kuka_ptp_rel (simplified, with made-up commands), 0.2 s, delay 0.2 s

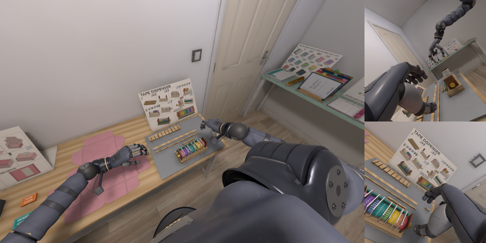R joints -47 50 23 132 24 -43 35, 372 -391 199, 21 -1 -98, 97 -8 21, 60, tips 15 9 124, 23 84 126, 6 84 125, -10 40 66, -21 39 59. L joints 42 31 -71 77 -35 49 75, 454 -28 174, -6 -71 -70, 6 70 -71, 60, tips 15 -10 125, 21 -84 126, 4 -84 125, -13 -85 122, -27 -87 109. Torso joints 851. Base. Head -34 49. Camera 114 -44 760, 55 -37 -75, -57 -83 0

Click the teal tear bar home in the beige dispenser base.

R: PTP_REL {A1 -0.40, A2 -0.25, A3 0.33, A4 0.28, A5 0.01, A6 0.10, A7 -0.12}
R: GRIP(59.5)
L: PTP_REL {A1 -0.09, A2 0.25, A3 -0.01, A4 0.51, A5 -0.05, A6 -0.24, A7 0.03}
